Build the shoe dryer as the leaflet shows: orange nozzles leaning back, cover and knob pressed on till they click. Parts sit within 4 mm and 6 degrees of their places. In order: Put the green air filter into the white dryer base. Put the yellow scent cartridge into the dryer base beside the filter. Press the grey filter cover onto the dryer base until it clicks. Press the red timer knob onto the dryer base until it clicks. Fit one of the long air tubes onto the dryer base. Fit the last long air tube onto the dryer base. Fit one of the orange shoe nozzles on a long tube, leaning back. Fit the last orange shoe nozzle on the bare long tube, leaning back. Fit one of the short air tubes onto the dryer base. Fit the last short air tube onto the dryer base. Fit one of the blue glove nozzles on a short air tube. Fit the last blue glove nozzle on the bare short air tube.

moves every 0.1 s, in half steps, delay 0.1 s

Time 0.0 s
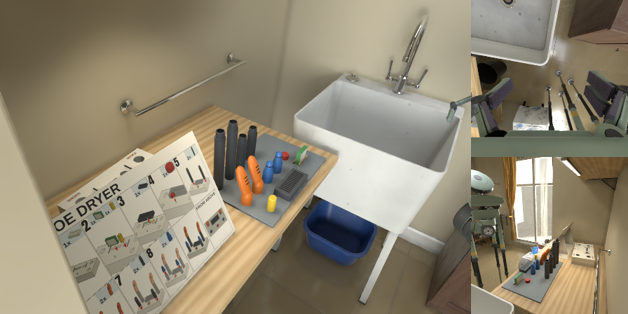C537 R681619460504600502591497460120e720592386

hold
R499502502
R498506509504498498500
R493512520508496497500e499500504
R488518532512492495500e498500506
R480526544519488493500e498500509
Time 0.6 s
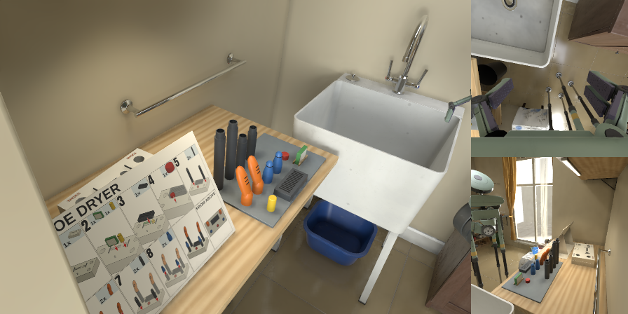C537 R680621463505600506592497461120e720592387

R474532557526484491500e498504511
R465534568532480488500e498506514
R454536574536474486500e496506517
R439534580540466487500e496506517
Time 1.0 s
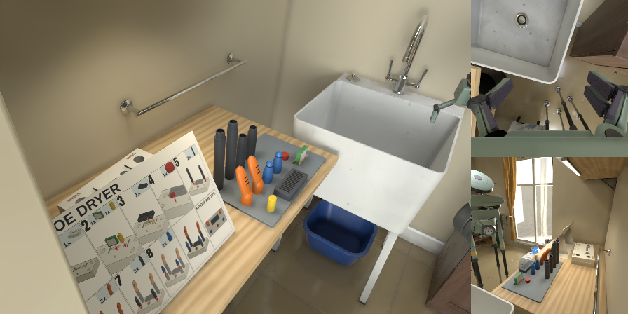C537 R675627475511596525596496472120e719593391

R422532581546456487500e497506516
R402528577549448487500e496508520
R377524566550438488500e496512523
R354518543550430491500e494512522
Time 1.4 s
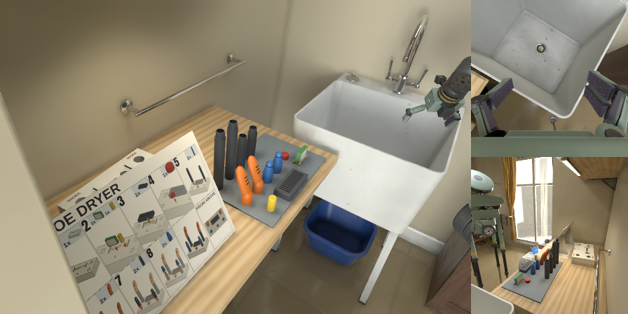C537 R658634492507583556600490502120e718594396

R327516517552420492500e494512522
R307514481551412494500e493512523
R302512445547410498500e494512522
R327506427537418509500e497510513
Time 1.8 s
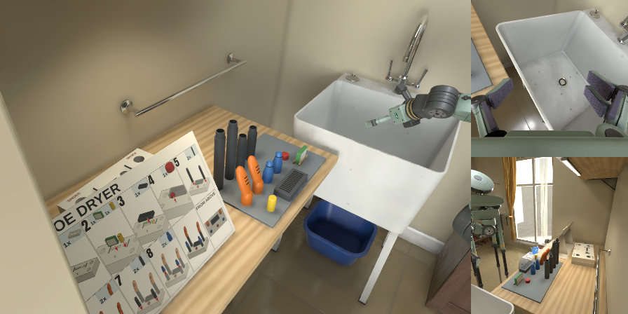C537 R622637493473560575583475550120e716595401

R379498441524436521500e503504497
R441488470509458529500e510498479
R478482489500472534500e509490471
R494480495497476534500e511490469
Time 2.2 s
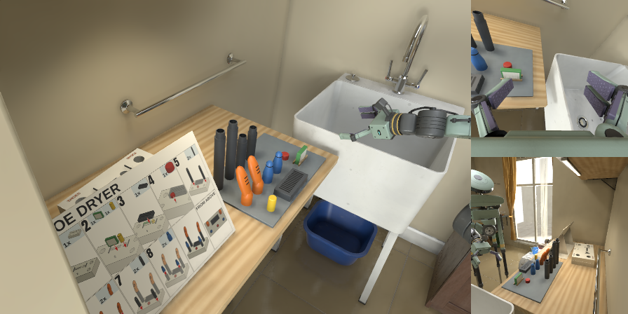C537 R601636483437542565562476575120e717595399

R502480491497478534500e509490471
R508480488497478531500
R510480482496478526500
R513480482497480524500
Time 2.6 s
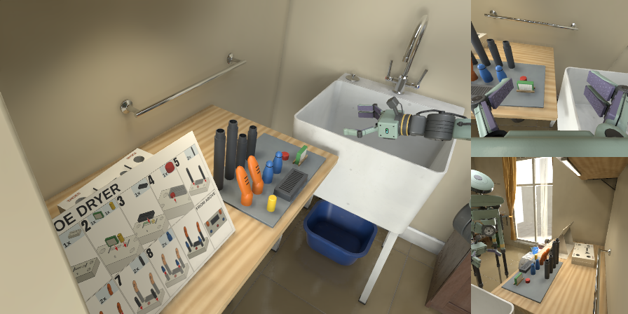C537 R601632481420527553553491584120e718592393

R517482480497482521500
R517484480497484519500
R517486480497486516500e500488484
R514490483498488511500
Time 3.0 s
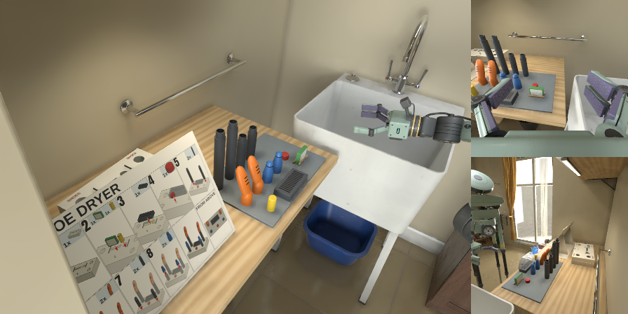C537 R604629477411516542542500591120e719591389

R512492486498492509500
R509494489499494507500
R505496494499496504500
hold
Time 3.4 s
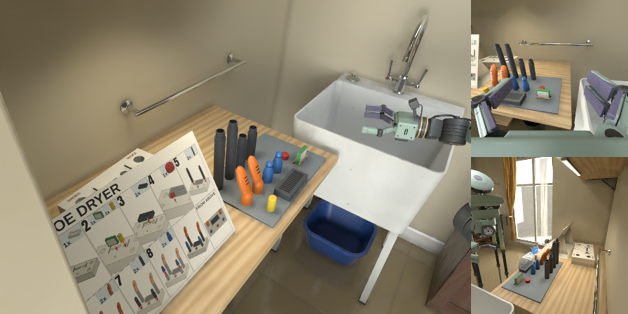C537 R607627475408511537537503593120e719591388

R500500500
hold
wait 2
Re507518498
Re513536498
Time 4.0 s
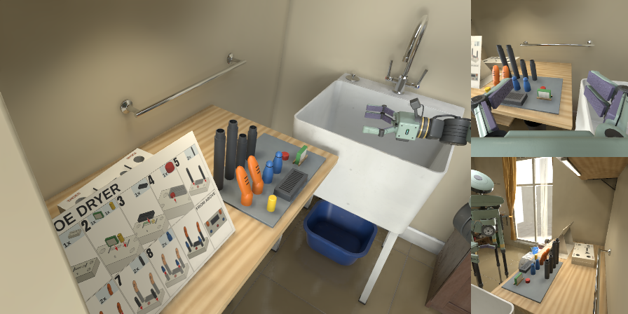C537 R607627475407511536537504593120e720592388

Re515542497
hold
hold
hold
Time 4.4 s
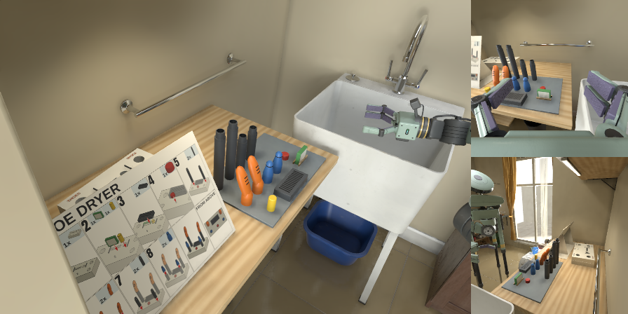C537 R607627475407511536537504593120e722597387

B502500500
B509500500
B521500500
B535501500
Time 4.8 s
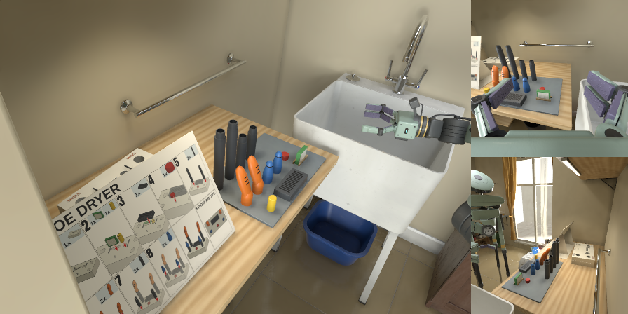C537 R605627477407511536537503593120e720597390

B548501500
B558501500
B563500501
B566501501
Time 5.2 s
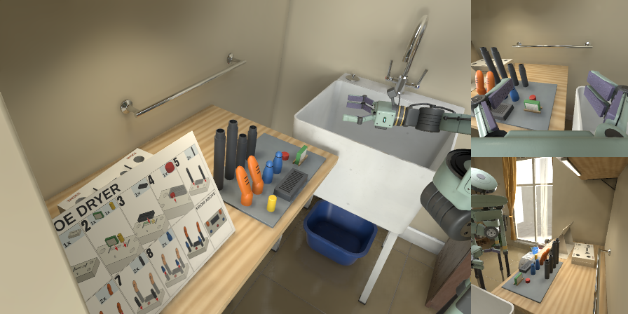C537 R592627496407511536537504593120e707597408

B565501500
B559501500
B551500500
B541500500
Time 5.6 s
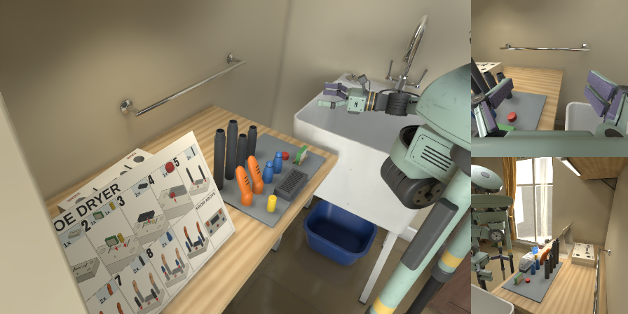C537 R577627517407511536537504593120e692597429

B528500500
B515501500
hold
hold
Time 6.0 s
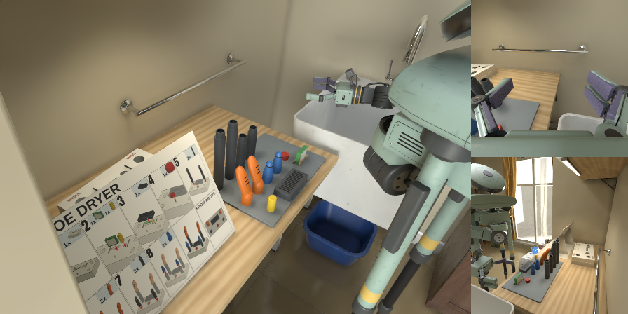C537 R573627523407511536537504593120e688597436

hold
hold
hold
hold
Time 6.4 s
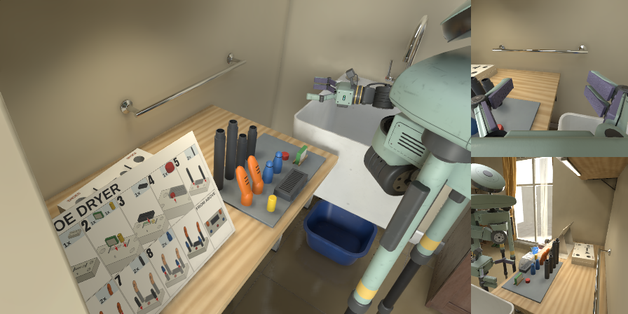C537 R573627523407511536537504593120e688597435

hold
Re504512498
Re510534498
Re514548496
Re513552498
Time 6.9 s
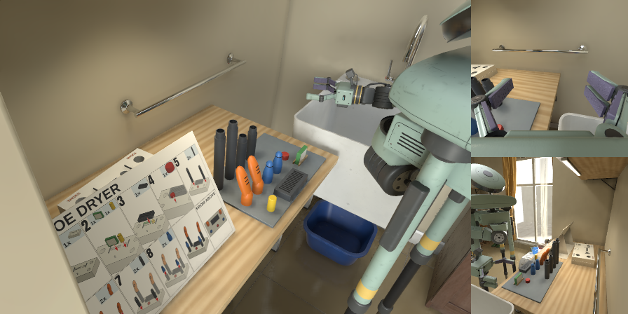C537 R573627523407511536537503593120e689603435

Re511554499
Re508552499
Re507548498
Re505546497
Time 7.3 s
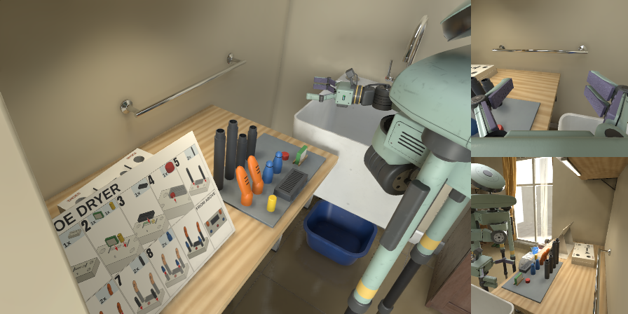C537 R573627523407511536537504593120e691613435

Re504548501
Re503550503
hold
hold
